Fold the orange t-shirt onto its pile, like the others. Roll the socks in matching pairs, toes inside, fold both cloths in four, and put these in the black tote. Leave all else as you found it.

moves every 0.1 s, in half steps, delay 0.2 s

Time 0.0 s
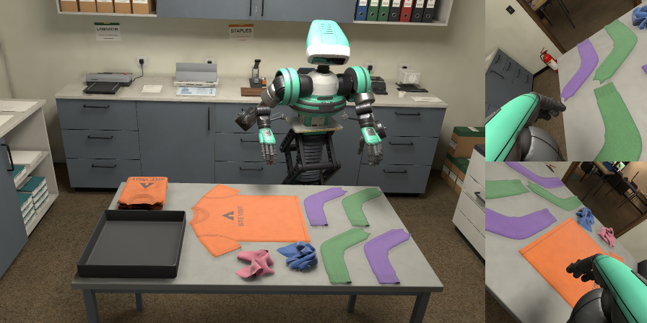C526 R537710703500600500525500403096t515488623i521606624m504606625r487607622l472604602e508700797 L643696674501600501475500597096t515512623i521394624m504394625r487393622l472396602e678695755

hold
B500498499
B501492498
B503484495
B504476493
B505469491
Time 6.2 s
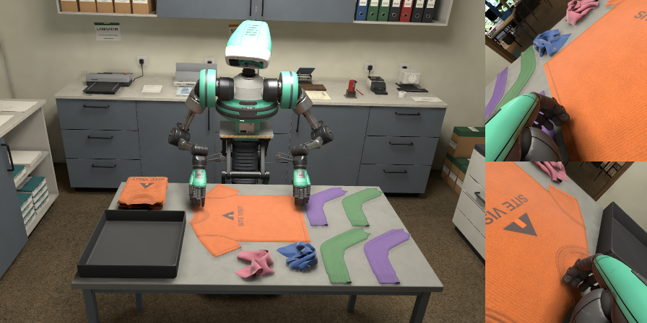C526 R459745654500600500503500400062t515508625i521585626m504585625r488586622l472588609e420711754 L566744659500600500496500600062t515492625i521415625m504415625r488414622l473412609e609704757

hold
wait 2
R500502500 L500502500
R500506500 L500506500
R500510500 L500510500
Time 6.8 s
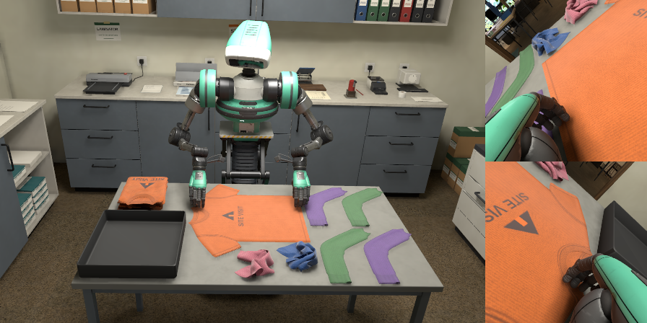C526 R459745654500600500503500400062t515508625i521585626m504585625r488586622l472588609e421711754 L566745659500600500497500600062t515492625i521415625m504415625r488414622l473412609e608704757

R500508500 L500508500
R500504500t500502500i500499500m500499500r500496500l500496500 L500504500
Rt500507500i500497500m500498500r500495500l500495500
Rt500508500r500495500
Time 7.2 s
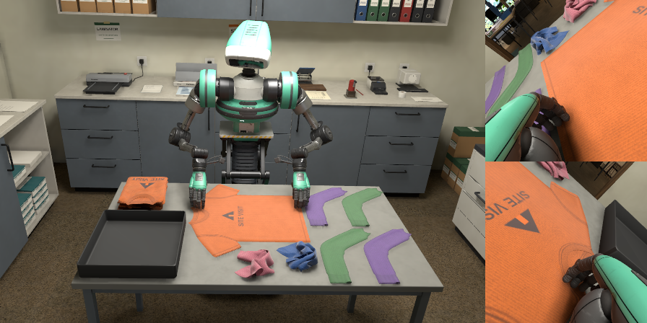C526 R459747654500600500503500400062t515508625i521585626m504585625r488585622l472587609e421711754 L566747659500600500497500600062t515492625i521415625m504415625r488414622l473412609e608704757

Ri500497500m500497500r500496500l500497500
Ri500497500m500497500r500496500l500496500
Rt500501500m500497500r500496500l500496500
Ri500497499m500497500r500496500l500496500
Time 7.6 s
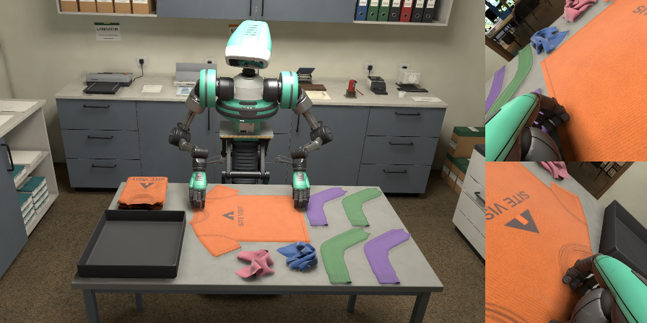C526 R459747654500600500503500400052t515515625i521583626m504582625r488579622l472581609e421711754 L566747659500600500497500600062t515492625i521415625m504415625r488414622l473412609e608704757

Rm500497500l500497500
Ri500498500r500498500
Rm500498500r500498500l500498500
hold
Ri500499500r500498500
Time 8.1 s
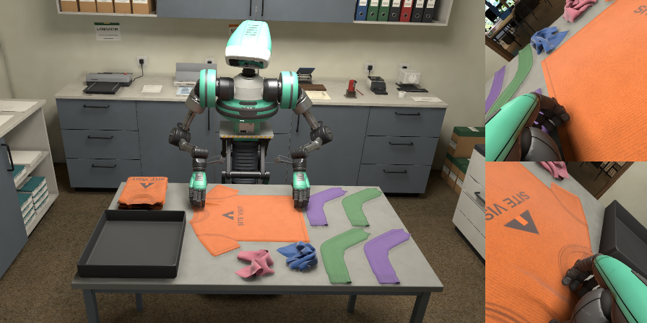C526 R459747654500600500503500400049t515515625i521580625m504579625r488575622l472577609e421711754 L566747659500600500497500600062t515492625i521415625m504415625r488414622l473412609e608704757

Rm500498500l500499500
Ri500499500 L500500500
R500504500l500499500 L500502500
R500506500i500499500r500499500l500499500 L500504500
L500504500
R498508501 L500504500
L500504500
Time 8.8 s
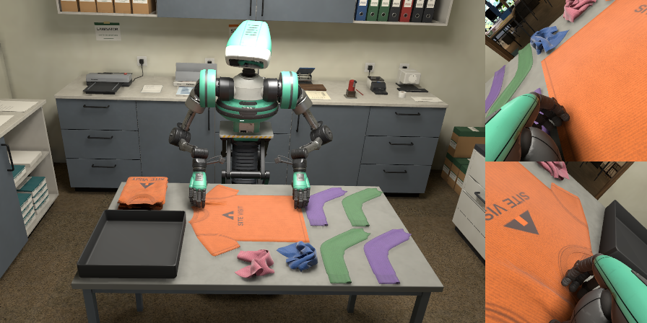C526 R459747654500600500503500400048t515515625i521578625m504577625r488573622l472575609e421711754 L566747659500600500497500600062t515492625i521415625m504415625r488414622l473412609e608704757

hold
hold
Lt500498500i500501500r500504500l500504500
Rt500499499i500501500m500501500r500504500l500504500 Lt500494500i500503500m500502500r500506500l500506500
Rt500497499i500504500m500504500r500509500l500508500 Lt500491500i500504500
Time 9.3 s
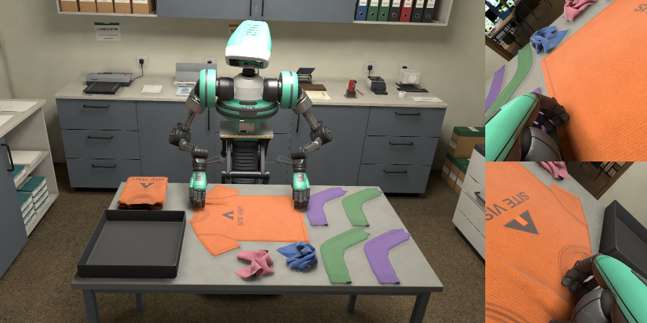C526 R459747654500600500503500400048t515515625i521578625m504577625r488572622l472574609e421711754 L566748659500600500497500600062t515492625i521415625m504414625r488414622l473412609e608704758

R500506500t500496500m500505500r500510500l501507500 Lt500493500i500504500m500503500r500503500l500503500
Ri500505500m500506500r500507500l501505500 Li500503500m500503500r500503500l500503500
Rm500505501l500504500 Li500503500m500503500r500504500l500504500
Rt500498500i500503500 Lm500503500r500504500
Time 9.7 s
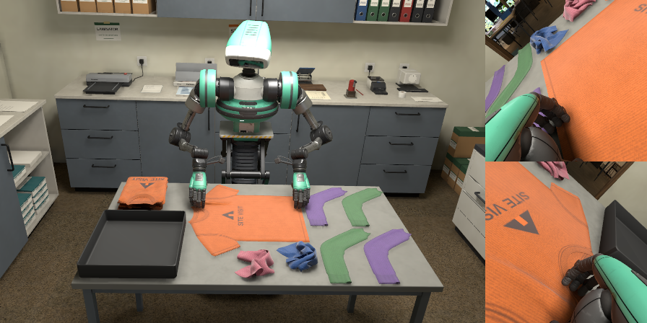C526 R459747654500600500503500400052t515513624i521580625m504580625r488580622l472581609e421711754 L566748659500600500497500600053t515485625i521418625m504416625r488420622l473418609e608704758

Lt500500499r500503500l500503500
Rt500501500i501500500r500497500l500497500 Ll500501500
Rt500508500i500496500m500499500r500495500l500494500 Lt500502500i500499500m499500500r500498500l500498500
Rt501516499i500492500m500496500 L499504498t500505500i500497500m500498500r500493500l500494500
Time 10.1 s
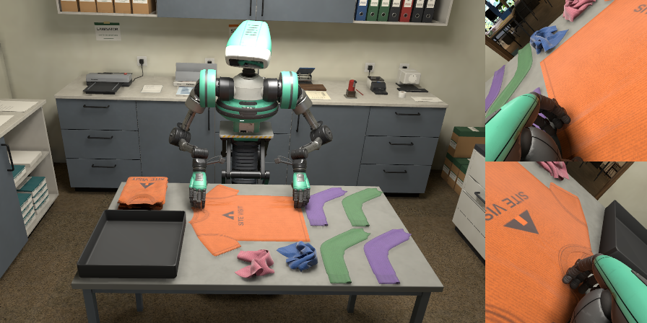C526 R459747654500600500503500400057t515511624i521583625m504583625r488583622l472585609e421712754 L566748659500600500497500600049t515484624i521420625m504419625r488424622l473423609e608704758

Rt502523496i500488499m500494499 Lt500506501m500497500r500492500
Rt501517497m500494500r500497500l500497500 Li500497500
Rt500507499i500493499m500495500r500494500l500494500 Lt500504501i500497500m500497501l500497500
Rt499498501i500496500m500496501r500493500l500493500 Lt500503500l500497500
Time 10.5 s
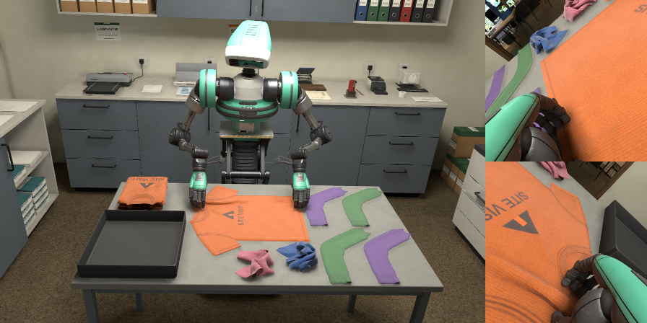C526 R459747654500600500503500400029t516531622i521574625m504577624r488577622l472579609e421712754 L566748659500600500497500600056t515489624i521418625m504417625r488417622l473417609e608704758

Rt499495502r500494500l500494500 Li500498500
Ri500499500l500497500 Lt500499500i500501500m500499500r500504500l500503500
Rt500494501i500502500m500502500r500501500l500502500 Lt500492500i500504500m500502500r500505500l500505500
R498504501t500490501i500505501m500504501r500506500l500507500 Lt501485499i500507500m500504500
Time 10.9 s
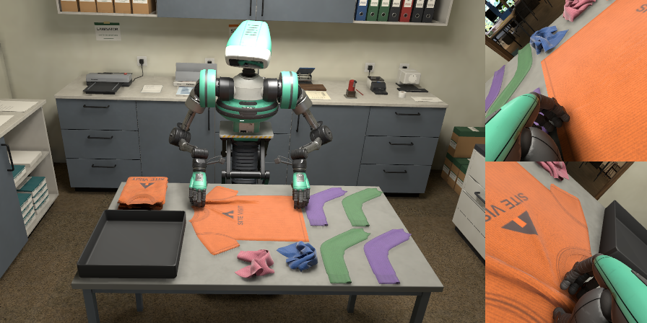C526 R459747654500600499503499400028t515529623i521571625m504573625r488570622l472572609e421712754 L566748659500600500497500600060t515491625i521416625m504416625r488416622l472414609e608704757

Rt500488501i500506501m500505501r500508500l500508500 Lt501483498i500508499m500505499r500503500l500502500
Rt500489501 Lt501488498i500507499m500505499r500504500l500504500
Rt499492500i500504500 Lt500496500i500505500m500505500r500506500l500507500
Rt499495500i500503500m499503500 Lt500501500m500504500r500507500l500507500
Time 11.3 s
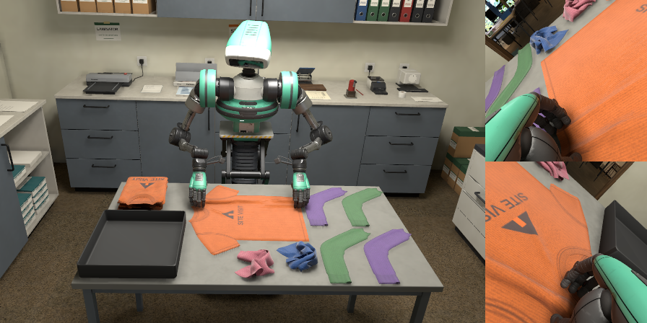C526 R459747654500600500503500400041t515520624i521575625m504576625r488576622l472578609e421711754 L566748659500600500497500600040t516477623i521423625m504421625r488422622l472419609e608704757

Rt500496500i500503500 Lt499503501m500503501l500505500
Rt500502500i500500501m500501500r500496500l500496500 Ll500502500
Rt501511499i500495500m500497500r500494500l500494500 Lt499505501i500499500m500499501r500498500l500498500
Rt501521497i500490499m500494500 Lt500508500i500496500m500497500r500493500l500493500
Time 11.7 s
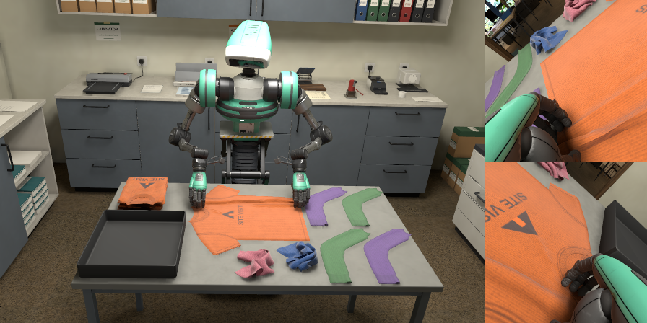C526 R459747654500600500503500400049t515514624i521578625m504578625r488578622l472579609e421711754 L566748659500600500497500600035t515476624i521426625m504425625r488429622l472427609e608704758

Rt502525494i500487497m500493499 Lt500509500i500495500m500495500r500491500l500492500
Rt501516496i500490498m500494499r500496500l501497500 Lt500508500i500495500l500493500
Rt500503500i500495499m500496500r500494500l501495500 Lt500506500i500496500m500496500
Rt499494503i500500501r500494500l500495500 Lt500504501m500497501
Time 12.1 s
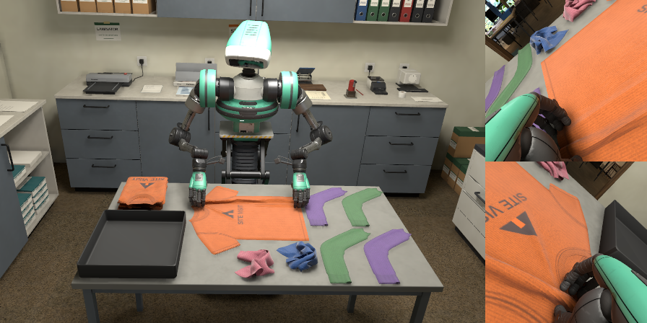C526 R459747654500600500503500400017t516536620i521567624m504571624r488572622l472574609e421711754 L566748659500600500497500600046t515483624i521423625m504422625r488422622l472420609e608704758

Rt499492503r500495500l500495500 Li500497501
Rm500500501 Lt500499500i500499500r500503500l500504500
Rt500494502i500503501m500502501r500502500l500501500 Lt501490499i500505500m500502500r500505500l500506500
Rt500491502i500506501m500504501r500507500l500506500 Lt501480497i500510499m500505499
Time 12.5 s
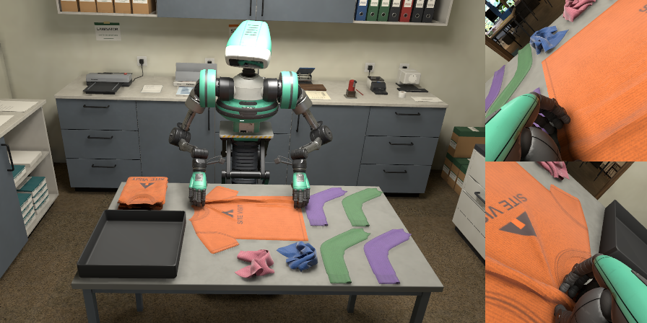C526 R459747654500600500503500400019t516532622i521566624m504568624r488565622l472567609e421711755 L566748659500600500497500600053t515487625i521419626m504420625r488421622l472419609e608704758

Rt499490502i500507501m500505501r500508500l500508500 Lt502471494i500515498m500508499
Rt499491501i500506501 Lt501479495i500513498m500508499r500504500l500503500
Rt499492501i500505501m500503501 Lt500493499i500507499m500506500r500506500l500506500
Rt500493500m500503501 Lt499504502i500502500m500504500r500508500l500508500
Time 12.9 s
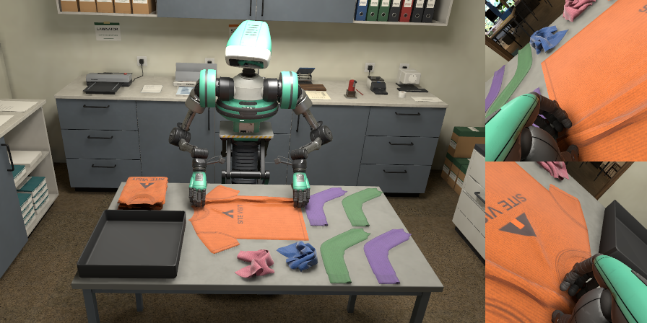C526 R459747654500600500503500400030t515525624i521570625m504571625r488572622l472573609e421711754 L566748659500600500497500600021t516464621i521431624m504426624r488425622l472424609e608704758

Lt499508503i500500501r500507500l500507500
Rt500502500i500499500m500501500r500496500l500496500 Li500499501m500501501
Rt501510499i500496499m500498500r500494500l500494500 Lt500508502i500497501m500499501r500499500l500498500
Rt501517497i500492498m500496499 Lt500512502i500493501m500496501r500493500l500493500
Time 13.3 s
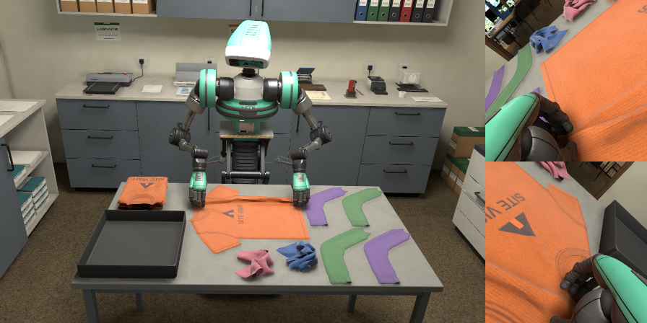C526 R459747654500600500503500400038t515519624i521572626m504573625r488572622l472574609e421711754 L566748659500600500497500600018t515466622i521435624m504431624r488434622l472433609e608704758

Rt502522495i500489498m500494499 Lt500513502i500492501m500495501r500491500l500491500
R500504500t501514497i500493499r500498500l500498500 Lt499511502i500493501m500495501
Rt500503500i500497500r500497500l500497500 Lt500509501i500494500m500496501
Rt499496502r500496500l500496500 Lt500507500
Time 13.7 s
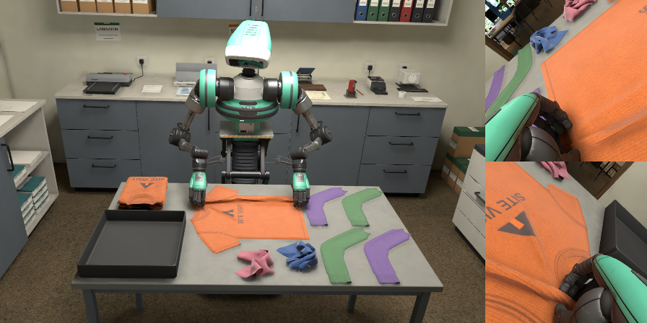C526 R459747654500600500503500400012t516538621i521564624m504567624r488567622l472569609e421711754 L566748659500600500497500600033t515476624i521429625m504428625r488427622l472425609e608704758

Rt499494502i500500501m500500501l500496500 Lt500506500
Rt499495501l500498500 Lt500499500i500499500m500499500r500504500l500504500
Rt500494501i500502500m500501501r500501500l500501500 Lt501489499i500504500m500502500r500506500l500505500
Rt500492502i500504501m500502501r500504500l500505500 Lt502479496i500510499m500505499
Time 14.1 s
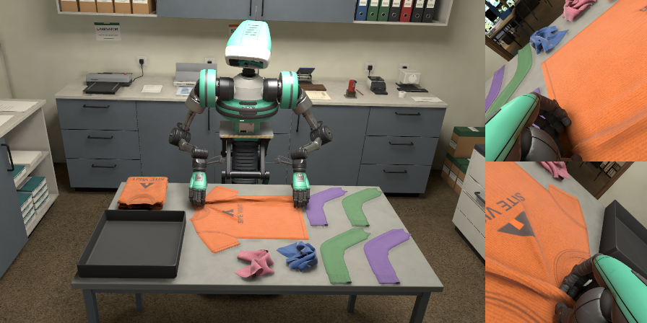C526 R459747654500600500503500400013t516536622i521563624m504566624r488563622l472565609e421712754 L566748659500600500497500600041t515481624i521425625m504426625r488425622l472424609e608704757

Rt500492502i500505501r500505500l500506500 Lt503472492i500515497m500508498
Rt500496501i500502501m500500501r500502500l500502500 Lt502476492i500514497m500508498r500503500l500503500
Rt500497501m500499501 Lt501488496m500506499r500504500l500505500
Rt500501501i500498501m500497501r500497500l500497500 Li500506499m500505500r500505500l500506500
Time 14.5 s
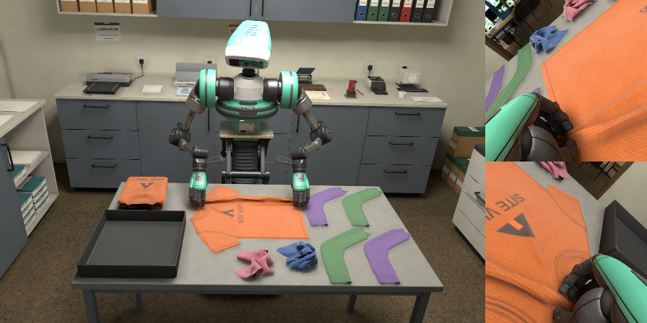C526 R459747654500600500503500400022t515529624i521565625m504567625r488567622l472569609e421712754 L566748659500600500497500600004t517455618i521438623m504434623r488432622l472429609e608704758

Rt500506499i500498500m500499500r500495500l500495500 Lt500497500r500505500l501505500
Rt501516496i500493498m500497499r500494500l501494500 Lt499500501i500504499l501504500
Rt501518494i500491497m500496498r500495500l501495500 Lt499503502i500502500m500501500r500503500l500503500
Rt502517494i500491497m500495498 Lt499501501i500503500m500502500r500503500l500503500
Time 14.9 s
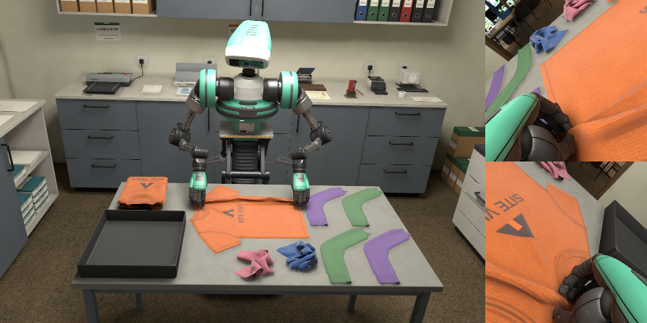C526 R459747654500600500503500400013t516535623i521562625m504564625r488562622l472564609e421711754 L566748659500600500497500600002t517455619i521438624m504437624r488437622l473435609e608704758

Rt501510496i500493498r500498500l500498500
Rt502514494i500490497m500496499 Lt500493498i500506499m500504500
Rt502517492i499488496m500495499l500499500 Lt501485494i499510497m500506499r500501500l500501500
Rt502518492m500494499r500499500l500499500 Lt502483492i499512496m500507498r500502500l500502500
Rt502519491i499487495r500498500l500498500 Lt502482491i499513495
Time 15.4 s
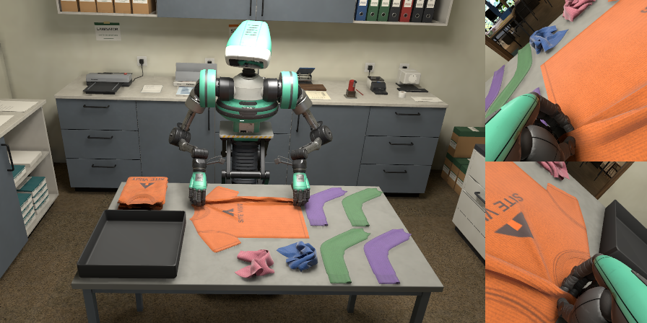C526 R459747654500600500503500400001t516543621i521559624m504561623r488559622l473561609e421712754 L566748659500600500497500600002t517457621i521440624m504439624r488440622l473438609e608704758

Ri500486495m501494498 Lm500507497r500502500l500502500
Rt503520491m501493498r500498500l500498500 Lt502482491i500514495
Lr500501500l500501500
Rt502520490i499485495 Lm501507498r500501500l500501500
Rt502521489m500493497r500499500l500499500 Lt501481491
Ri499484494m500492497 Li499515495r500501500l500501500
Rr500499500l500499500 L500502500t501481491
Rr500499500l500499500 Lm500507497r500501500l500501500
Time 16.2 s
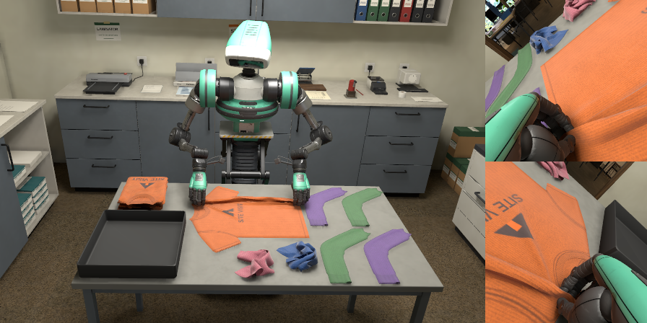C526 R459747654500600500503500400000t516544622i521559625m504559624r488555622l472557609e421711754 L566748659500600500497500600000t517455621i522440625m504441625r488444622l472442609e608704758

Lt501480490i498516494m500508497r500502500l500501500
Rt502522489l500499500 Ll500501500
Li499516494l500501500
Ri499484494r500499500
hold
Lt502479490
Ri500483494
R497498499 L500498500i499517494l500501500e507494496
R498486497m500492497 L501484497
R500468493t503523489l500499500 L500468493m501508496r500501500
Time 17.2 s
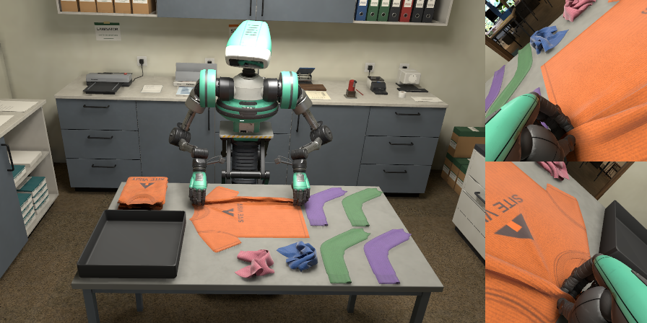C526 R459747654500600500503500400000t516543622i520559625m504559625r488554622l472556609e421712754 L566748659500600500497500600000t517455621i521440625m504442625r488446622l472444609e608704758

R502450487 L502452487t502479489m501509496
R501444483i500483493m501492497r500499500 L501444483
R501442478t503524488 L499440479
R501444476 L500444477
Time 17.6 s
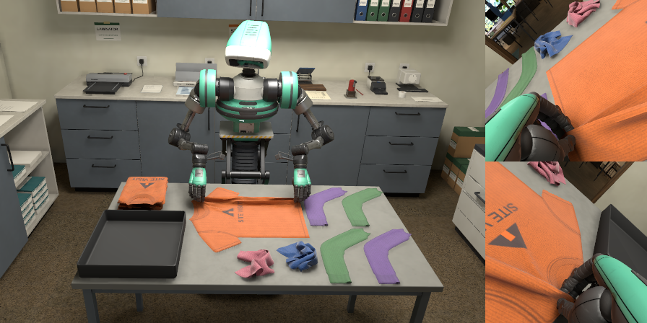C526 R459739652500600500503500400000t516543622i520559626m503559625r488554622l472555609e421711752 L567740657500600500497500600000t517455622i521440626m505442625r488447622l472445609e609703755

R501446471 L501446471
R502448468 L501448467
R501448464 L501448464
R502450461 L502450461i499518493
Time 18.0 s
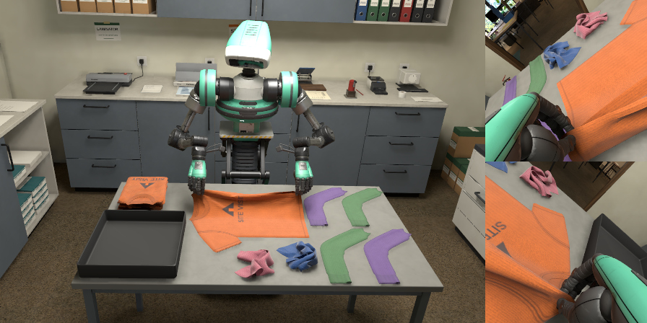C526 R459727647500600500503500400000t516543622i520559625m504558625r488553622l472555609e422710743 L567728652500600500497500600000t517455622i521440626m505442625r488447622l472445609e609702748

R501452460 L503452458
R502454457 L502454457
R501458455 L502458457
R503460456 L502460457
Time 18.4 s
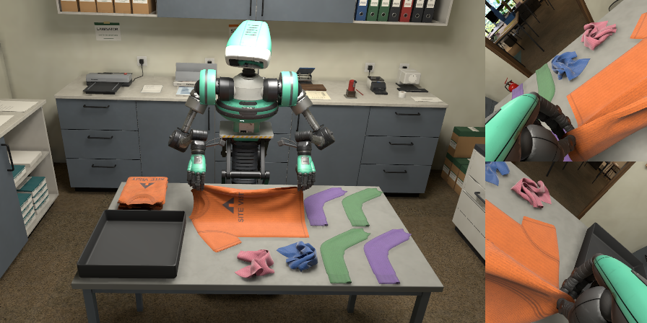C526 R459716637500600500503500400000t516543622i520559625m504558625r488553622l472555609e425705729 L567716642500600500497500600000t517455622i521440626m505442625r488447622l472445609e606699735

R502462454 L502462454
R501464452 L503464451
R502466450 L501466448
R503470451 L501470452
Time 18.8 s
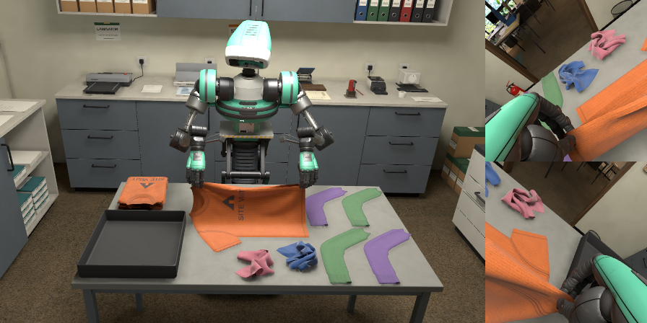C526 R460708627500600500503500400000t516543622i520559625m504558625r488553622l472555609e428700719 L567708632500600501496499600000t517455622i521440626m505442625r488447622l472445609e602695725

R502478461 L500476462
R501486476 L501484476
R499492491 L501492490
hold
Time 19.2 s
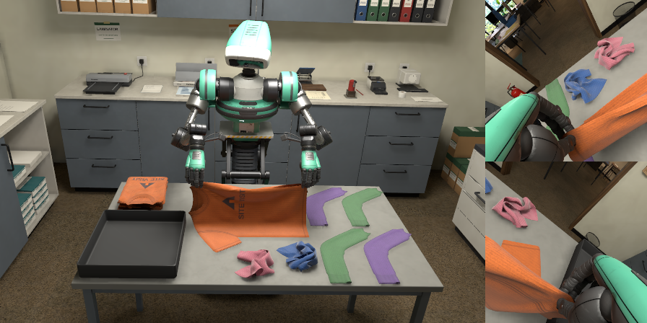C526 R460703619500600501503501400000t516543622i520559625m504558625r488553622l472555609e431696713 L567704624500600501497499600000t517455622i521440626m505442625r488447622l472445609e599691719

hold
hold
hold
hold
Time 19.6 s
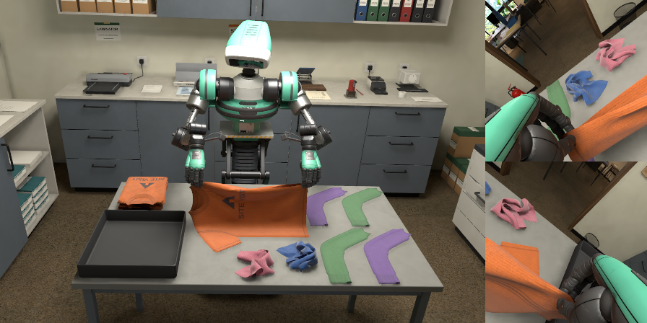C526 R460703618500600500503500400000t516543622i520559625m504558625r488553622l472555609e431695712 L567703623500600500496500600000t517455622i521440626m505442625r488447622l472445609e598691718

hold
hold
hold
hold
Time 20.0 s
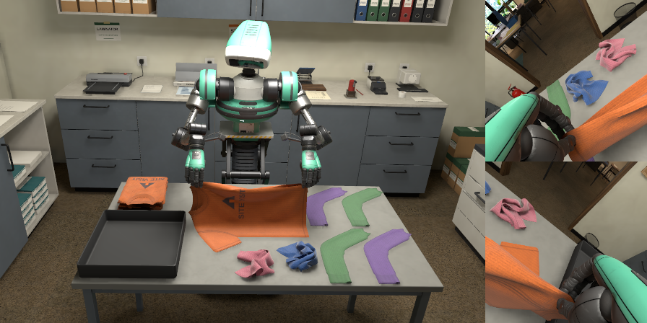C526 R460703618500600500503500400000t516543622i520559625m504558625r488553622l472555609e431695712 L567703623500600500496500600000t517455622i521440626m505442625r488447622l472445609e598691718

hold
hold
hold
hold
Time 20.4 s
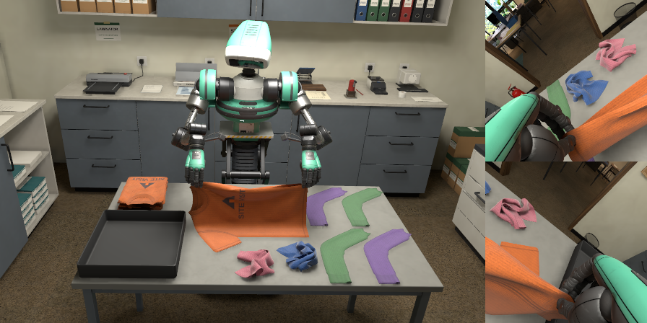C526 R460703618500600500503500400000t516543622i520559625m504558625r488553622l472555609e431695712 L567703623500600500496500600000t517455622i521440626m505442625r488447622l472445609e598691718

hold
hold
R500506507499500498500 L501506509
R499514517497500499500 L500514519497500499500
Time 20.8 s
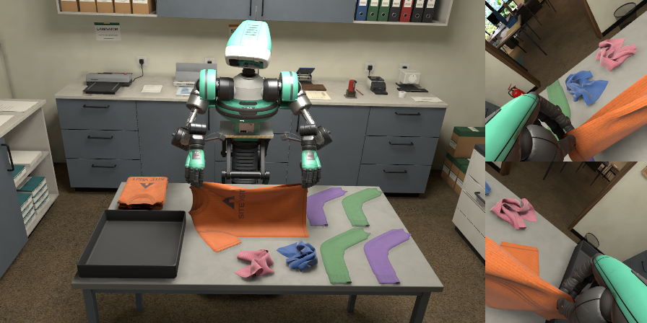C526 R460703618500600500503500400000t516543622i520559625m504558625r488553622l472555609e431695712 L567703623500600500496500600000t517455622i521440626m505442625r488447622l472445609e598691718

R497522530496500500500 L501524528494500499500
R498528534493500500500 L500528535493500500500
R497532537493500500500 L500532538493500500500
R497532537493500500500 L500532538493500500500
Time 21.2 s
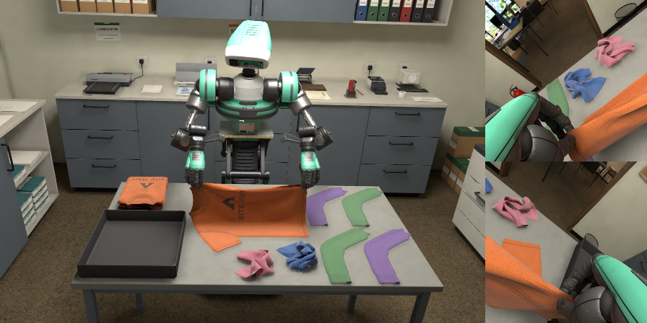C526 R460707623500600496503496400000t516543622i520559625m504558625r488553622l472555609e429700718 L567708628500600497497503600000t517455622i521440626m505442625r488447622l472445609e601695724

R499532536493500500500 L499532536493500500500
R499532536493500500500 L499532536493500500500
R497532537493500500500 L499532536493500500500
R497532537490500499500 L499532536491500501500
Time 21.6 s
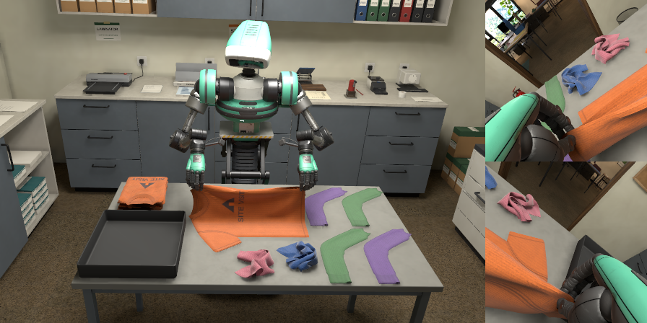C526 R459714631500600491503491400000t516543622i520559626m504559625r488553622l472555609e425705729 L567715636501600491497509600000t517455622i521440626m505442625r488447622l472445609e605699734

R499534536488500500500 L499534536488500500500
R499534536488500500500 L500534538488500500500
R500532538490500499500 L500532538490500499500
R498532539490500499500 L499532536490500499500
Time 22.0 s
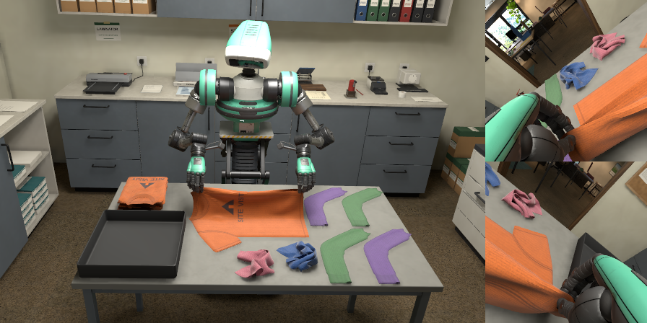C526 R459721637501599484503484401000t516543622i520559626m504559625r488553622l472555609e423709738 L567721642501599484497516599000t517455622i521440626m505442625r488447622l472445609e607701743

R497532537488500500500 L499532536490500499500
R497532537488500500500 L500532538488500500500e511500556
R500532538486500499500 L500532538486500499500e509498560
R498534539484500500500 L498534539483500499500e502500564
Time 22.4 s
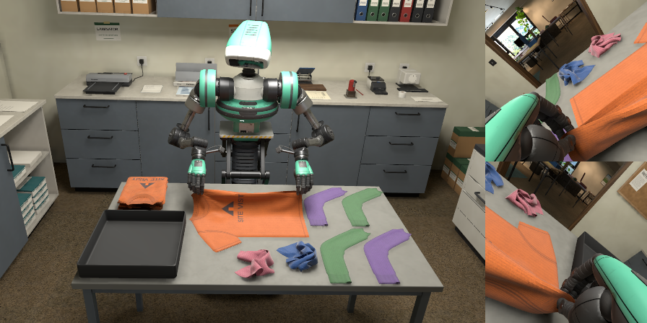C526 R459727645501597475503475403000t516544622i520559626m504559625r488553622l472555609e420711752 L567728650501597476497524597000t517455622i521440626m505442625r488447622l472445609e610703755

R498534539484500500500i500482493 L498534539483500499500
R499534540483500499500 L499532540484500500500
R499530540483500499500 L499530540483500499500
R498526543484500500500l500499500 L499528540483500499500
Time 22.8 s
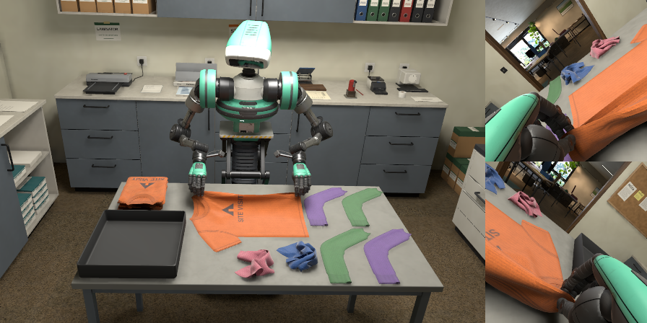C526 R459735654501593463503463407000t516544622i519559626m504559625r488553622l472555609e420711771 L567736659501593463497537593000t517454621i521440626m505442625r488447622l472445609e610703773

R498522543487500501500 L500522542487500498500
R499520545490500499500 L499520545490500499500
R498518546493500500500 L499518545493498500500
R497516544496500500500m501491496 L497516544496498500500e477492554
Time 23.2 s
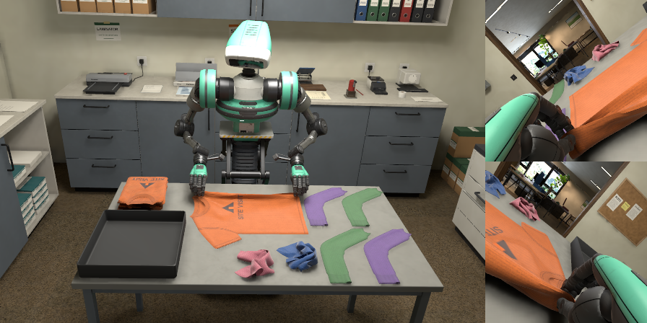C526 R459740663502588453503453412000t516544622i519559626m504559625r488553622l472554609e425709786 L566741668502589453498547588000t517454621i521440626m505443625r488447622l472445609e605703787

R499510536496500500500 L499508536496500500500e484490543
R499506524 L500506526497500499500e488492531
R498502513m500491496
L499500503
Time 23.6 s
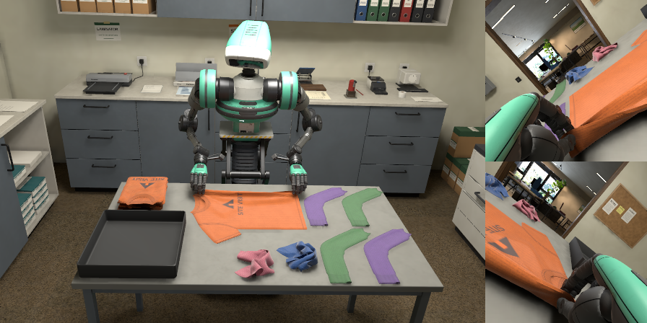C526 R458742671502587450503450413000t516544622i519559626m505559625r488553622l472554609e428706796 L566743676502587451497549587000t517454621i521440626m505443625r488447622l472445609e601701797

hold
L500500500
hold
hold
R500500500
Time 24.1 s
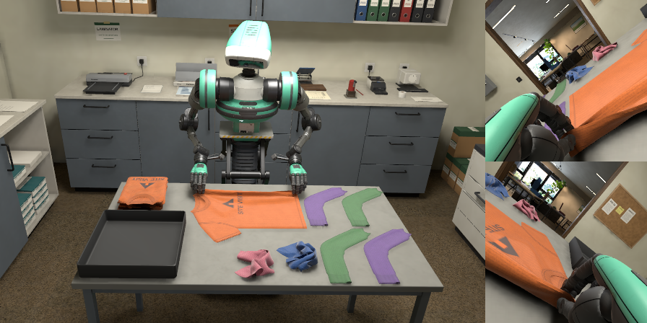C526 R458743671502587450503450413000t516544622i519559626m504559625r488553622l472554609e428706796 L566743676502587451497549587000t517454621i521440626m505443625r488447622l472445609e601701797

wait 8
R501500502t502518492i501485494m500493497 Lt501484492i499515494m500507497
R499498503t502515493i501486495 L499498503t500486494i499514495m500506498
R499498503t501510496i501489496m500495498r500501500l500502500 Lt500491496i499511496m500505498r500499500l500499500
R499498503t499499500i500496498m500498499r500505500l500506500 L500498504t498503500i499505498m500500499r500495500l500495500
R500498504t499490502i500502500m500502500r500507500l500509500 Lt498512503i500499500m500496500r500492500l499492500
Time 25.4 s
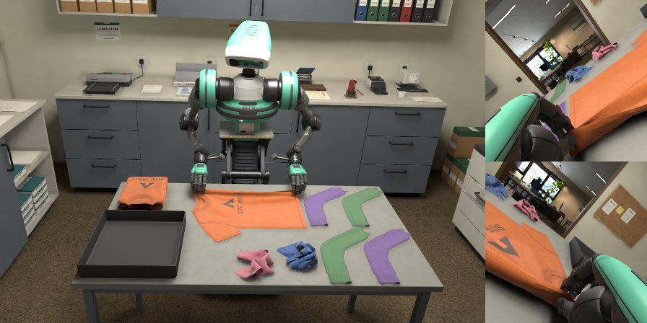C526 R458742671502587450503450413000t516544622i521559626m504559625r488553622l472554609e428706796 L566743676502587451497549587000t517455622i521440626m504443625r488447622l472445609e601701797

Rt499488502i500503500m500503500r500508500l501506500 L501498502t498513503r500492500l500493500
Rt499489502i500504500l500505500 L500498500t498512502m500496500
Rt500496501i500502500l500502500 Lt499505501m500499500
Lt500501500
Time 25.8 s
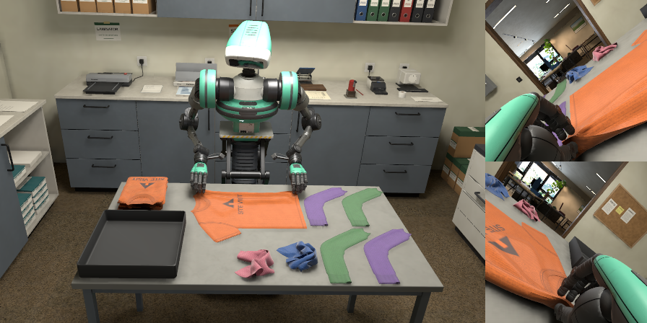C526 R458742672502587450503450413012t515534624i521561626m504561625r488561622l473562609e428705797 L566743677502587451497549587012t515466624i521439625m504439625r488439622l472437609e601700798

Rt500499500i500502500m500502500r500502500l500503500 Lt500501500i500497500m500498500r500498500l500497500
Rt500498500i500502500m500503500r500503500 Lm500497500
R500498500 Lt500502500r500498500
hold
Rt500498500i500502500m500501500r500502500l500502500 L499498503t500502500i500498500m500498500r500498500l500498500
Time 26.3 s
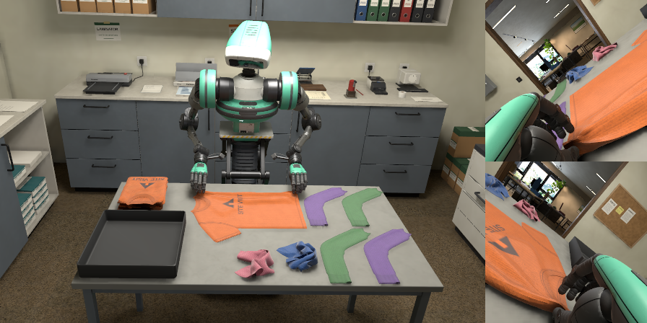C526 R458742672502587450503450413019t515530625i521564625m504564625r488565622l472566609e428705797 L566743677502587451497549587019t515470625i521436626m504436625r488436622l472434609e601700798

Rt500497500i500503500m500503500r500503500l500503500 Lt500503500i500497500m500497500r500497500l500497500
hold
hold
Rt500499500i500501500r500501500l500502500 Lt501502500i500498500m500498500r500498500l500498500
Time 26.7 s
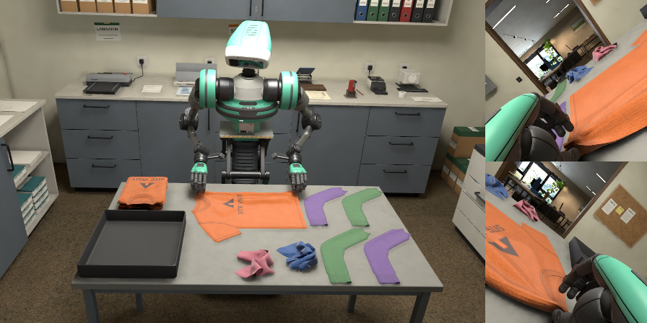C526 R458742672502587450503450413024t515527625i521566625m504566625r488567622l472569609e428705797 L566743677502587451497549587024t514473625i521434626m504433625r488433622l472431609e601700798

R501498502t500497500i500503500m500503500r500503500l500503500 Lt501503500i500497500m500497500r500497500l500497500
hold
hold
hold
hold
